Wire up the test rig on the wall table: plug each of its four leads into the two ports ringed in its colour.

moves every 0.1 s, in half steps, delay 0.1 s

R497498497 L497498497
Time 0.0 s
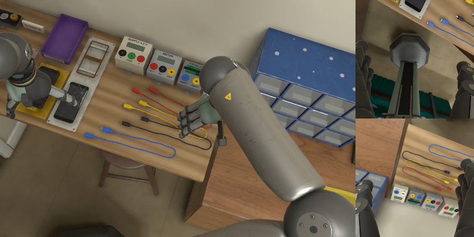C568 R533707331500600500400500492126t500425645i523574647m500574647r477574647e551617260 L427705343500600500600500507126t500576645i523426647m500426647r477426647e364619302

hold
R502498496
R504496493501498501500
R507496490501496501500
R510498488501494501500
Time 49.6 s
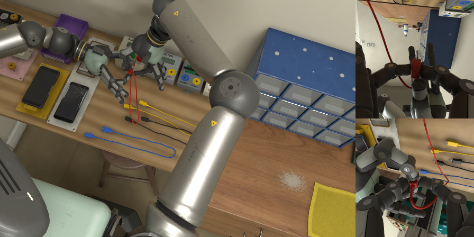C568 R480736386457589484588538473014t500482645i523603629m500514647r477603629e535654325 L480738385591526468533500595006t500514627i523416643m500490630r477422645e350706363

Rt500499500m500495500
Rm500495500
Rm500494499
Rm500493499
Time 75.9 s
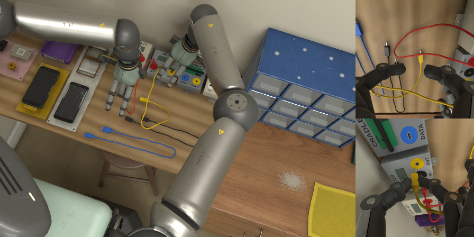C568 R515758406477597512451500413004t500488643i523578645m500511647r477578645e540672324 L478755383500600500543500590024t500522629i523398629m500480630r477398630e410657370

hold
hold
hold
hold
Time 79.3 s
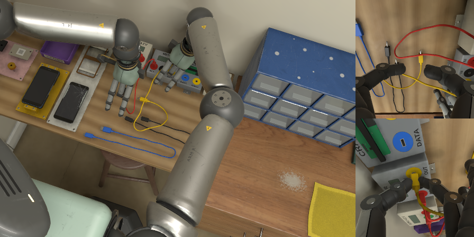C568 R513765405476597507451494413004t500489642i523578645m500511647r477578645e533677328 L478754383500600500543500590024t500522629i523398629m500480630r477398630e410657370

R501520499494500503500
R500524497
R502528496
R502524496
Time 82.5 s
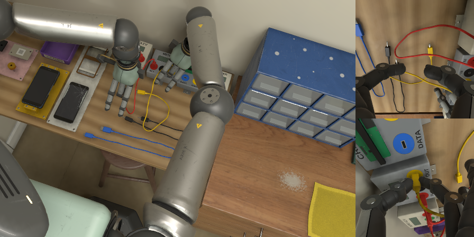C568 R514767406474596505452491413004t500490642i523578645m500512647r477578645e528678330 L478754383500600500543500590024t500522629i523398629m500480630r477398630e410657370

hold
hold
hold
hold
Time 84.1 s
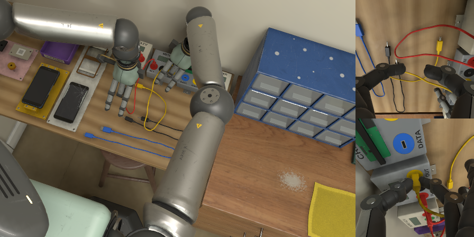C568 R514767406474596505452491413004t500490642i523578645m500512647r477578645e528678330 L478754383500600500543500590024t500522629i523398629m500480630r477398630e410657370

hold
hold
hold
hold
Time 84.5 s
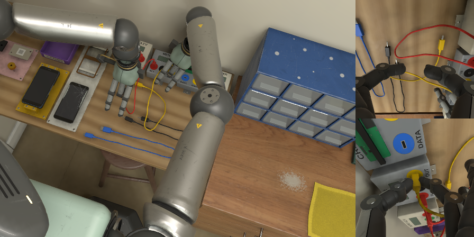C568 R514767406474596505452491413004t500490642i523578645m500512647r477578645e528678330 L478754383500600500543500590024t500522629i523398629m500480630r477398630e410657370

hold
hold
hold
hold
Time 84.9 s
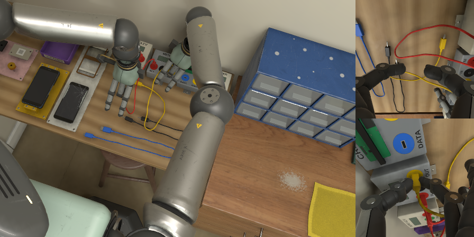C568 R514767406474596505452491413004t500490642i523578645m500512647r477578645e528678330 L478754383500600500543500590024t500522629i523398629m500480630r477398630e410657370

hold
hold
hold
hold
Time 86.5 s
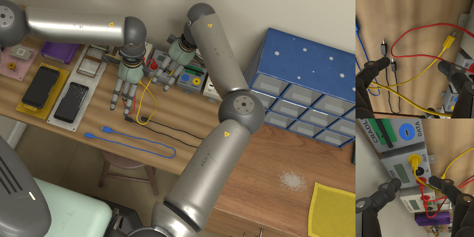C568 R513752405483597518451507413041t500470645i523603629m500529647r477602630e545670321 L480758385498600493538507592076t500547644i523398629m500453646r477398630e415661368

R491432478535482481500 L503510503497496503500t500512500m500490500
R495440474526468484500 L504512504496496501500m500493500
R501462472510454490500 L503510503496496501500m500496500
R504482472496444496500 L503512503496496501500
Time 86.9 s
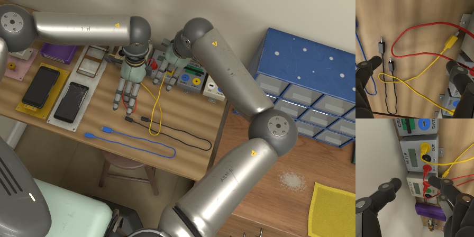C568 R512738401492591540465535413040t500470645i523603629m500528647r477602630e557665309 L482760385496599490535511593101t500560645i523398629m500441647r477398630e419663367

R507488472492440497500 L501512501
R505488473492440497500 L500514500499498501500
R504486472492438497500 L497514500
R504488472493438498500 L496514498
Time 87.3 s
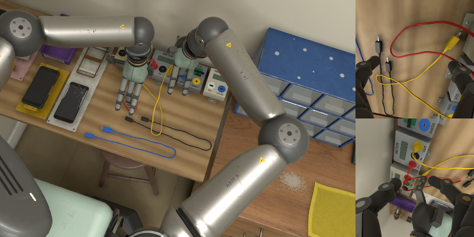C568 R514735395479593530506532405040t500470645i523603629m500528647r477602630e560662306 L483763386495599488533513594104t500562645i523398629m500440647r477398630e422666366

R505488470496440501500 L496512498
R505488470500440506500 L497512497
R507488472502440511500 L497514497
R507488472504440513500 L497514497
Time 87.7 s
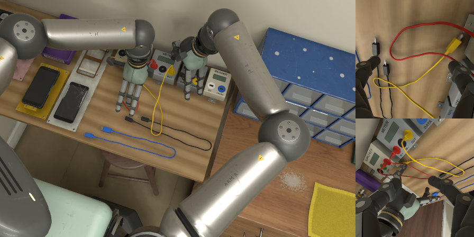C568 R515733389468593515547529417040t500470645i523603629m500528647r477602630e559658306 L483766386495599488532513594105t500562645i523398629m500440647r477398630e423668365

R504488472504440510500e481476515 L497514497
R502488473504444510500e472464520 L497512497
R504488477504450510500e467462523 L496512498
R502490482503458509500e467470523 L496512498
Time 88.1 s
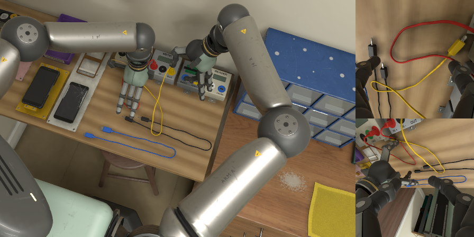C568 R517731383456590500575537445040t500470645i523603629m500528647r477602630e556653307 L483770386495599488533513594105t500562645i523398629m500440647r477398630e423670365

R500494486503470506500 L497514497
R500496489500482503500 L497516497t500500499
L497520497
R497498497500498500500 L496520498
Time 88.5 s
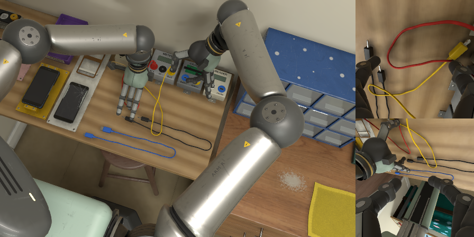C568 R518729379453587490584542465040t500470645i523603629m500528647r477602630e552649310 L483773386495599488532513594105t500563645i523398629m500440647r477398630e424672365

Lt500499500
hold
hold
Lt500498501
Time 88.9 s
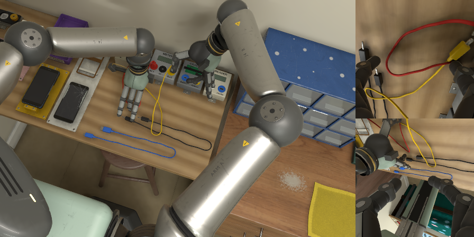C568 R518729379452587489584542466040t500470645i523603629m500528647r477602630e552648310 L483775386496599489533512594106t500563644i523398629m500440647r477398630e424673365

hold
hold
R496500498 Lt500498501
Lt500497501
hold
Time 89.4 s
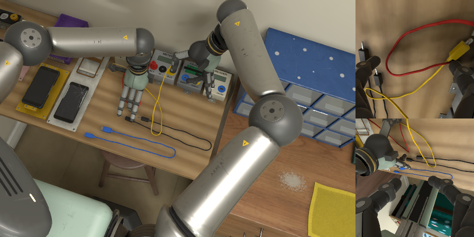C568 R518729379453587489584542466040t500470645i523603629m500528647r477602630e551649310 L483775386496599489533512594105t500563644i523398629m500440647r477398630e424673365

Lt500497501
hold
Lt500498501m500499500
L492500497497500500500t500502501m500495500
L490496498500500500500t500503501
L487496504503498500500t500504501
L486498508503498500500
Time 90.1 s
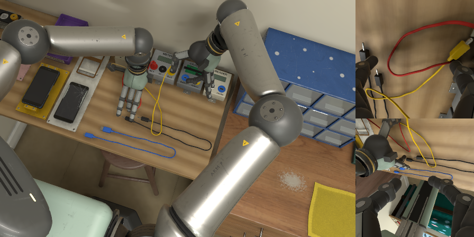C568 R518729379453587489584542466040t500470645i523603629m500528647r477602630e551649311 L482775387496599490533511594112t500565645i523398629m500436647r477398630e423673365

L486502508501500499500t500502500
L487506507
hold
L493502501
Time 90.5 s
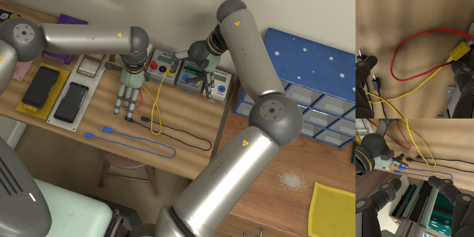C568 R518729379453587489584542466040t500470645i523603629m500528647r477602630e552649310 L481775388497600491533509594114t500567646i523398629m500435647r477398630e420673367

hold
Lt500500499
Lt500501499m500499500
L494494497t500505499m500495500
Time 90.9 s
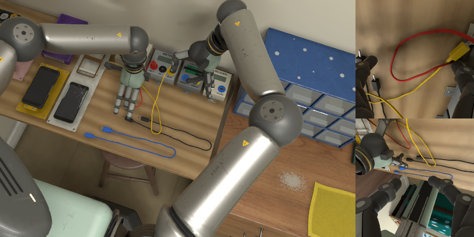C568 R518729379453587489584542466040t500470645i523603629m500528647r477602630e552649310 L480775389497600492533509594114t500567645i523398629m500435647r477398630e420673367

L496482496t500506499
L496470496500498500500t500506499
L493462496501498499500t500502500e491472503
L487458498501500499500t500500501
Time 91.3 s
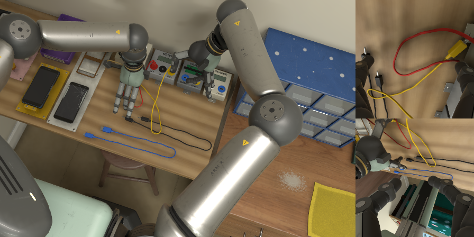C568 R518729379453587489584542466040t500470645i523603629m500528647r477602630e552649310 L480771388497600492532509594125t500573644i523398629m500430647r477398630e419671367

L480454502503500500500t500498501
L481462504
L484472504
L490482501
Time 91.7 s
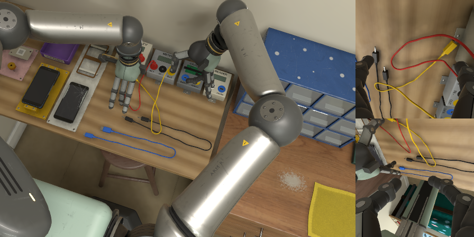C568 R518729379453587489584542466040t500470645i523603629m500528647r477602630e552649310 L477763389497600493533507594124t500572645i523398629m500430647r477398630e414664369

hold
hold
L501516499
L504532499
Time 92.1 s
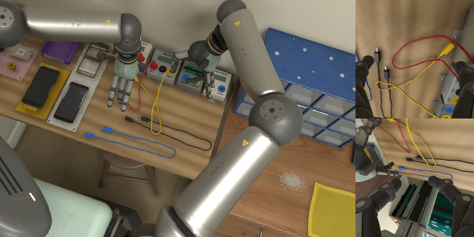C568 R518729379453587489584542466040t500470645i523603629m500528647r477602630e552649310 L476762389497600493532507594124t500572645i523398629m500430647r477398630e413662369

L504540499501500499500
L503540500
L500538500
L500532500
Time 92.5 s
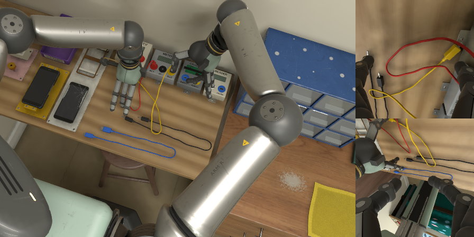C568 R518729379453587489584542466040t500470645i523603629m500528647r477602630e552649310 L478771390497600494532507594124t500572645i523398629m500430647r477398630e416668369

L499524499
L497518500
L496512498
hold
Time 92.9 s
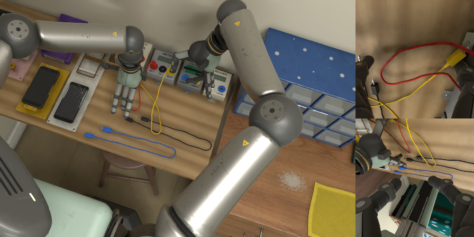C568 R518729379453587489584542466040t500470645i523603629m500528647r477602630e552649310 L478776390497600494533507594124t500571645i523398629m500430647r477398630e417672368

hold
hold
L498496489t500497500m500504500
L498496480t500493500m500507500
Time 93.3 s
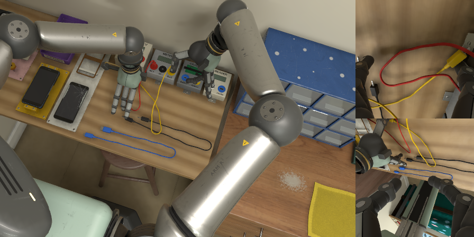C568 R518729379453587489584542466040t500470645i523603629m500528647r477602630e552649310 L478776389498600494532507594124t500571645i523398629m500430647r477398630e417672368

L495496477t500490500m500510500
L495498477t500490500m500510500
L497498476t500492500m500510500
L497498476t500493500m500511500
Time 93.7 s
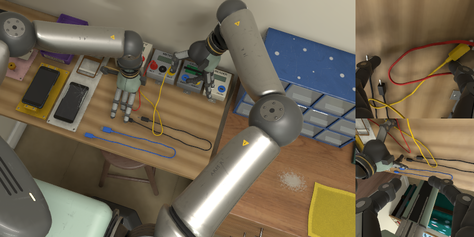C568 R518729379453587489584542466040t500470645i523603629m500528647r477602630e552649310 L478776385498600494532507594101t500561645i523398629m500442647r477398630e416671369

L495498477t500494500m500511500
L495496480t500493500m500512497
L499482490t500493499m500511492
L501468507500504500500t500492499m500511488
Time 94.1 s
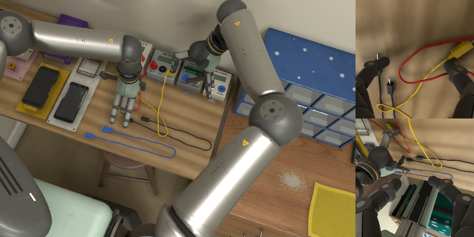C568 R518729379453587489584542466040t500470645i523603629m500528647r477602630e552649310 L477775381497600494532507594080t500554645i523398629m500456645r477398630e414671370

L501468524501518499500t500491498m500510487
L500474538504532496500t500491495m500510491
L498482545506540495500t500491492m500510496
L496490545507540496500t500491489m500510499
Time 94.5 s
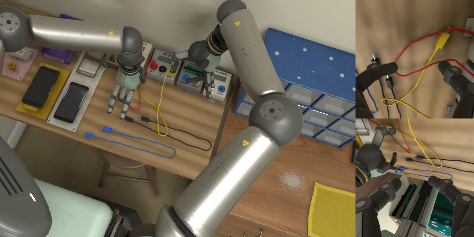C568 R518729379453587489584542466040t500470645i523603629m500528647r477602630e552649310 L478769387498600496548504588056t500544642i523398629m500470631r477398630e414667369

L497492535506534497500t500490488m500505500
L497496520503522497500t500490492m500505500
L498496510501510499500t500492496
L497498503t500493499
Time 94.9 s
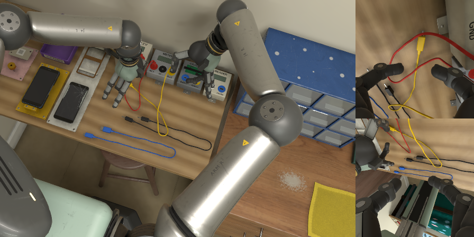C568 R518729379453587489584542466040t500470645i523603629m500528647r477602630e552649310 L478768394500600500566500575036t500531629i523398629m500478631r477398630e415664369

Lt500494500
Lt500493500
L496498496t500498500m500502499
L489496494499502501500t500503502m500497502
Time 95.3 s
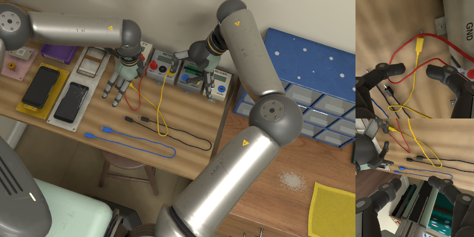C568 R518729379453587489584542466040t500470645i523603629m500528647r477602630e552649310 L478768394500600500566500575027t500524629i523398629m500480631r477398630e415664369

L479494492496504504500t500509506m500488507
L475494491493504507500t500515509m500482509
L475494491493504507500t500513507m500485507
L476494489493504507500
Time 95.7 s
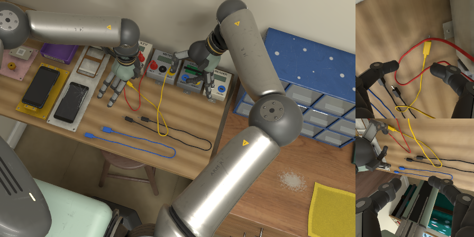C568 R518729379453587489584542466040t500470645i523603629m500528647r477602630e552649310 L474768393496600496568506573049t500534636i523398629m500467638r477398630e415663369

L475496491493502507500
L479504492494502505500
L483512494497502503500
L489518494499502501500
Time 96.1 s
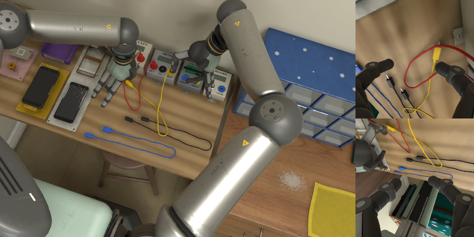C568 R518729379453587489584542466040t500470645i523603629m500528647r477602630e552649310 L470768391492599492569512572061t500540639i523398629m500462640r477398630e414663369

L494520497t500500499
L499518499
L499514499
L497508497
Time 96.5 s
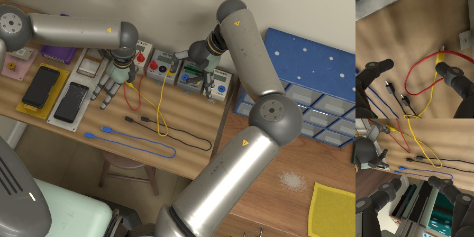C568 R518729379453587489584542466040t500470645i523603629m500528647r477602630e552649310 L469772391491599491569512571061t500540638i523398629m500462640r477398630e415666369

hold
hold
L499498499
hold
hold
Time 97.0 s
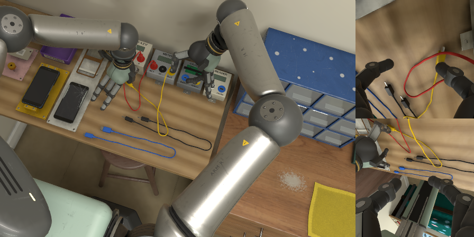C568 R518729379453587489584542466040t500470645i523603629m500528647r477602630e552649310 L470773391491599491569512571061t500540638i523398629m500462640r477398630e415667369

L496506498
L494512500
L497510500e511508495
L499506499e513504493
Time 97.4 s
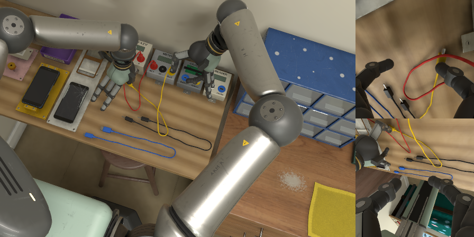C568 R518729379453587489584542466040t500470645i523603629m500528647r477602630e552649310 L469775391491599491569512571060t500540638i523398629m500461640r477398630e415668369

L497506494
L499504490t500502501
L505504482t500503502
L508504473
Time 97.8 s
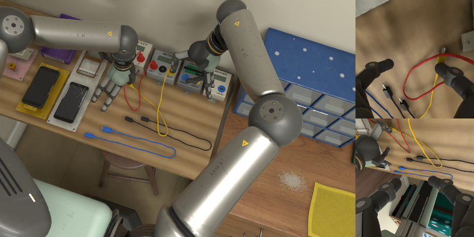C568 R518729379453587489584542466040t500470645i523603629m500528647r477602630e551649310 L470775390492599492569511571060t500539637i523398629m500461640r477398630e416667369

L510504469
L510506469
L508506473t500502501
L505500482t500501500
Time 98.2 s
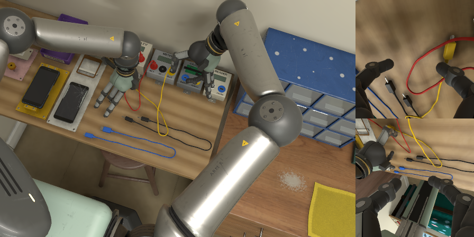C568 R518729379453587489584542466040t500470645i523603629m500528647r477602630e551649310 L472776385492599492569512571062t500542639i523398629m500461640r477398630e416667368

L502486490t500499500
L499476496t500499499
L497482497
L497492497
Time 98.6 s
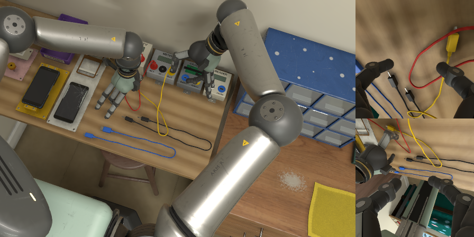C568 R518729379453587489584542466040t500470645i523603629m500528647r477602630e552649310 L473773383491599492569512571062t500541639i523398629m500461640r477398630e417666368

hold
hold
L499500501500502500500t500498498m500501498
L498498504501504499500t500495493m500504493
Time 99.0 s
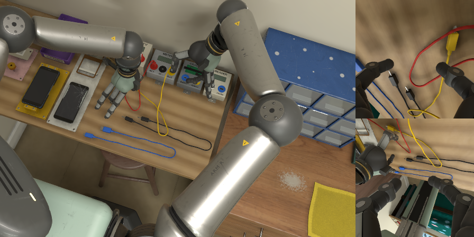C568 R518729379453587489584542466040t500470645i523603629m500528647r477602630e552649310 L473773383491599491569512571062t500541638i523398629m500462640r477398630e417665368

L498498504501504499500t500492491m500508491
L498498504500504497500t500490493m500509493
L500498503500504497500t500492496m500510496
L501498504501504499500m500510499
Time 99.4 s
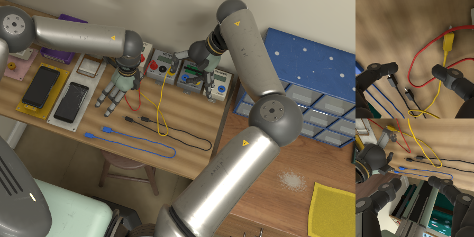C568 R518729379453587489584542466040t500470645i523603629m500528647r477602630e552649310 L474773385492599492572511569043t500532630i523398629m500471631r477398630e417665368

L501498504501506499500t500496500m500510500
L501498504501506499500t500497501m500505500
L500498506501504499500t500496501m500504500
L498498504500504497500t500494501
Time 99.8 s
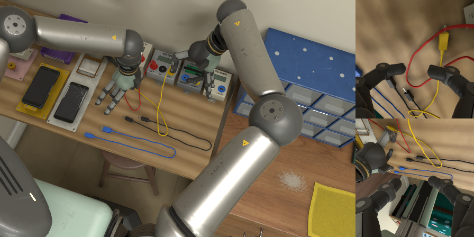C568 R518729379453587489584542466040t500470645i523603629m500528647r477602630e552649310 L474772386493599493574510566029t500527629i523398629m500480631r477398630e417665368

L500498503500506497500m500502500
L500498503501506499500t500496500
L500496506501504499500t500501499
L500496506501504499500t500498498i500501502m500506497r500501501
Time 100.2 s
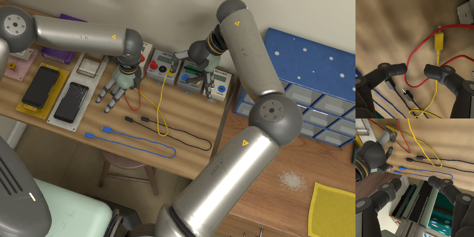C568 R518729379453587489584542466040t500470645i523603629m500528647r477602630e552649310 L475772387494600494577509563022t500522629i523398629m500482631r477398630e417665368

L500498503501504499500t500499500i500499500m500501500r500500499
L500498503500506497500t500499500m500501500
L500498503500506497500t500498500m500497501r500498498
L500498506501504499500t500498500r500498498
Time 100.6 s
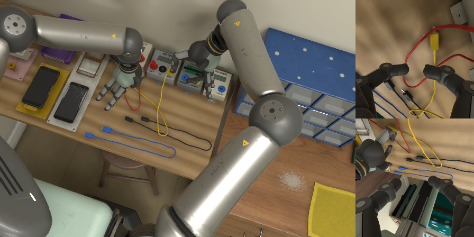C568 R518729379453587489584542466040t500470645i523603629m500528647r477602630e552649310 L476772389495600494580508560019t500521629i523397629m500484630r477401632e418664368

L501498504501504499500
L500498503501504499500r500496496
L498500504501504499500r500497497
L498500504501506499500r500497498
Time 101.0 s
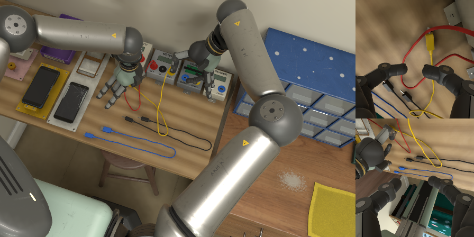C568 R518729379453587489584542466040t500470645i523603629m500528647r477602630e552649310 L476772390495600496581506558020t500520629i523398630m500482630r477401632e418664368

L500500503501506499500
L501500504501504499500r500496497
L501502504500504497500r500498498
L500502503500506497500
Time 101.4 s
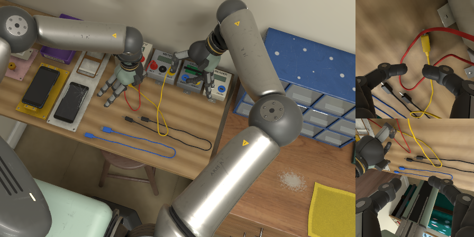C568 R518729379453587489584542466040t500470645i523603629m500528647r477602630e552649310 L477773391496600497584505555019t500519629i523398630m500482630r477398629e418664367

L498500504501506499500r500499499
L498500504501504499500
L498500504501504499500r500497497
L498502504501504499500
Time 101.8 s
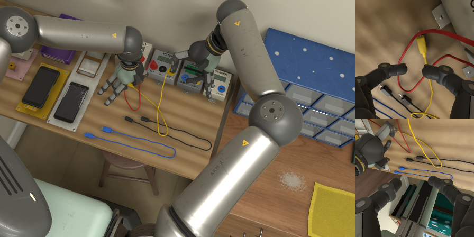C568 R518729379453587489584542466040t500470645i523603629m500528647r477602630e552649310 L477773392497600497586504551019t500519629i523398630m500482630r477399631e418665367

L500500503501504499500
L500500503501506499500r500497497
L501500504501506499500
L500500506501504499500
